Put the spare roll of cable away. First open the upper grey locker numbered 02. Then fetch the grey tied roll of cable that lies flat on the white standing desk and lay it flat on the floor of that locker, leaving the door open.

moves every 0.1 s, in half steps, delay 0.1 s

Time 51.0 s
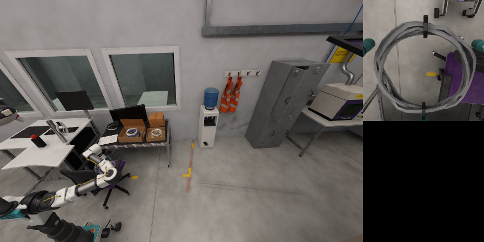C535 R301775442500600500410500544175t500404698i581549699m415550697e368708379

Rt496536507 B506437494
Rt496536507 B507436494
Rt496536507m572462505 B507435494
Rt496536507 B506434494
R494496497500500500500t496536507 B506434494
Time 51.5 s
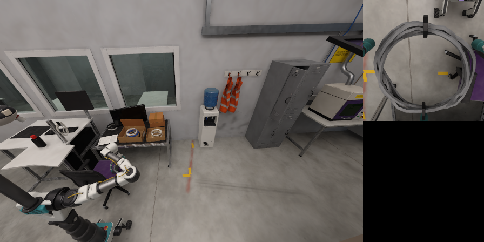C535 R338775447500600500411500546175t500404698i581549699m415550697e403708382

R497496496t496536507i437473505 B507434493
Rt496535507 B507435493
Rt496535507 B507437494
Rt496535507 B506439495
Rt496535507 B506441495
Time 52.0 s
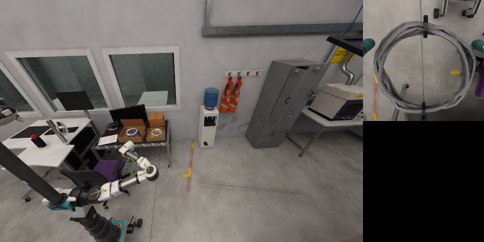C535 R376776450500600500412500548175t500404698i581549699m415550697e439708384

Rt496535507 B506444495
Rt496535507 B505448495
Rt496535507 B505452495
Rt496535507i436473505 B504456495
Rt496535507 B504461496
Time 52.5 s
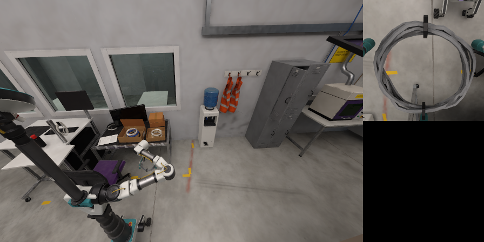C535 R405776452500600500413500549175t500404698i581549699m415550697e469708385

Rt496535507 B504466497
Rt496535507 B503471497
Rt496535507m573462505 B502476498
Rt496535507i436474505 B502481499
Rt496535507 B502487499
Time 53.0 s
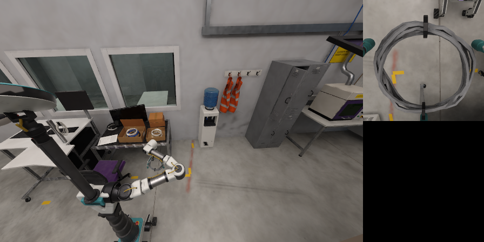C535 R427776453500600500414500551175t500404698i581549699m415550697e487708386

Rt496535507 B501494499
Rt496535507 B501498499
Rt496534507 B502498500
Rt496534507 B504495499
Rt496534507 B506491499
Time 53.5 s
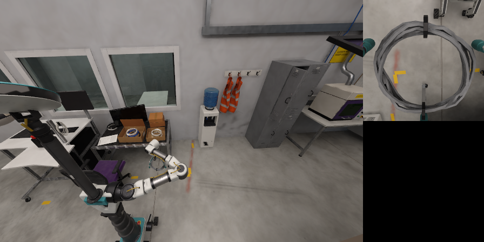C535 R430775453500600500414500551175t500404698i581549699m415550697e491708386

Rt496534507 B509488498
Rt496534507 B511485498
Rt496534507 B514483497
Rt496534507 B516481497
Rt496534507 B518478496
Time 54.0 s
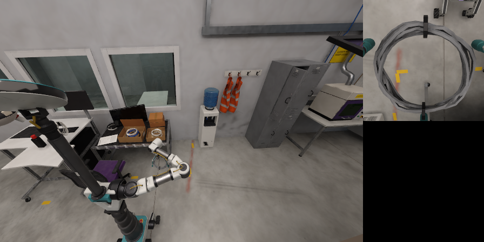C535 R438775458500600500414500552175t500404698i581549699m415550697e499708389

Rt496534507 B519476496
Rt496534507 B522473496
Rt496534507 B524470495
R498496500t496534507 B526468495
Rt496534507i435475505 B527466495
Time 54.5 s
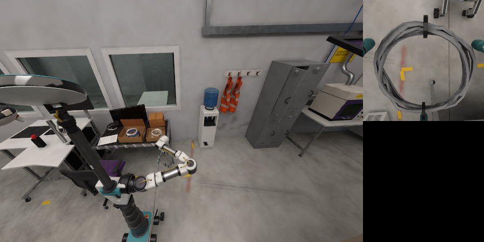C535 R454775467500600500415500553175t500404698i581549699m415550697e513708398

Rt496534507m574462505 B529463494
Rt496534507 B531460493
Rt496533507 B533458493
Rt496533507 B535457493
R498496498t496533507 B536455493
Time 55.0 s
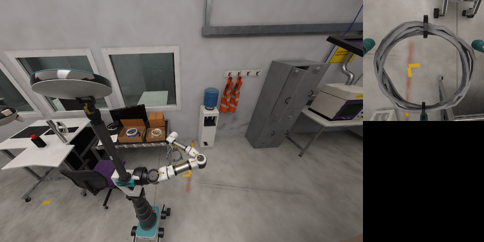C535 R478775481500600500416500555175t500404698i581549699m415550697e535708410

Rt496533507 B537453493
Rt496533507 B539451492
Rt496533507 B540450492
Rt496533507 B541448492
Rt496533507 B542447491
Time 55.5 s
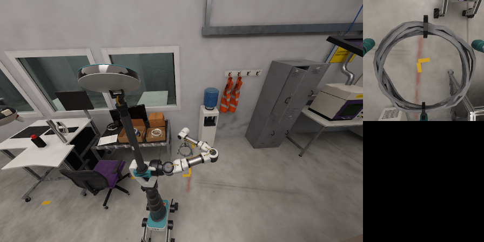C535 R508775497500600500418500557175t500404698i581549699m415550697e563708425

Rt496533507 B543445491
Rt496533507 B544444491
Rt496533507 B545443491
Rt496533507 B546443491
Rt496533507 B546442490
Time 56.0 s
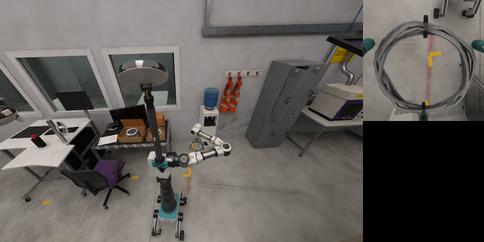C535 R543775515500600500420500560175t500404698i581549699m415550697e596708441

Rt496533507 B546441490
Rt496533507m575462505 B547441491
Rt496533507 B547441491
Rt496533507 B547440490
Rt496532507 B547440490
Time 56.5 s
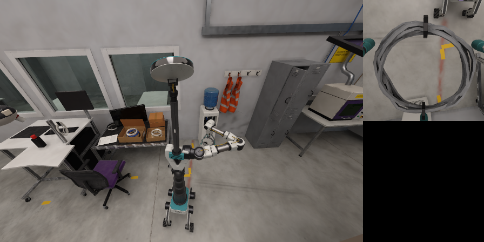C535 R582775533500600500422500563175t500404698i581549699m415550697e632708457

Rt496532507 B548440490
Rt496532507 B547441490
Rt496532507 B547441491
Rt496532507 B546441491
Rt496532507i434475505 B546442491
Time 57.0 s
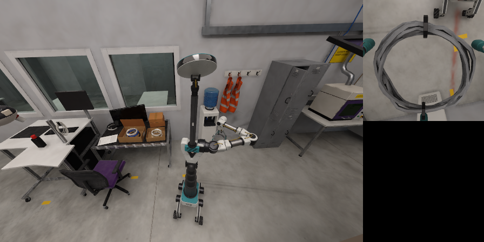C535 R622775550500600500425500566175t500404698i581549699m415550697e669708471

Rt496532507 B545443491
Rt496532507 B545444491
Rt496532507 B544445491
Rt496532507 B543446491
Rt496532507 B541447491
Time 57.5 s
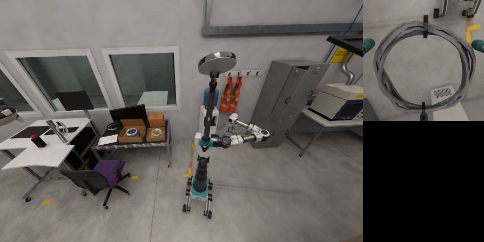C535 R660775564500600500427500568175t500404698i581549699m415550697e704708484

Rt496532507 B540448491
Rt496532507 B540450492
Rt496532507 B539452493
Rt497532507m576462505 B537454493
Rt497532507 B535455492
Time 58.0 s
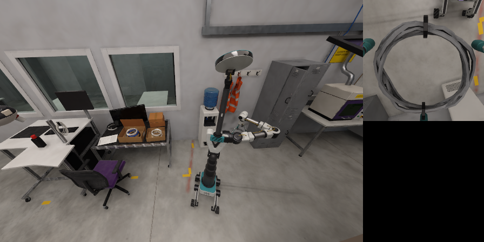C535 R695775576500600500429500570175t500404698i581549699m415550697e737708495

Rt497532507i434476505 B534457493
Rt497532507 B532459494
Rt497532507 B530462494
Rt497532507 B529464494
Rt497532507 B527466494
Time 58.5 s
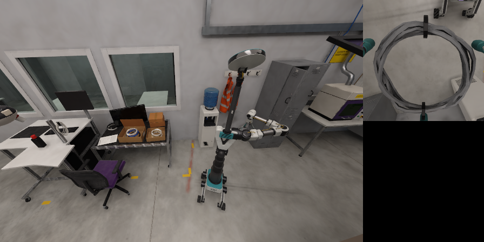C535 R724775585500600500431500572175t500404698i581549699m415550697e764708503

Rt497532507 B525468495
Rt497532507 B523471495
Rt497532507 B521474496
Rt497532507 B519477496
Rt497532507 B517479496
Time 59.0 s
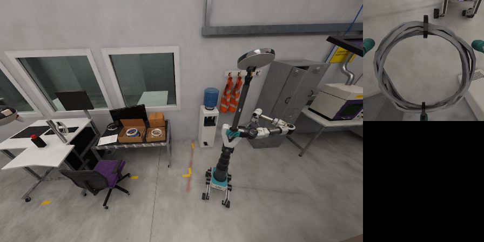C535 R745775590500600500432500574175t500404698i581549699m415550697e783708508

Rt497532507 B515481497
Rt497532507 B513484498
Rt497532507 B511487498
Rt497532507 B508490498
Rt497532507 B506493499
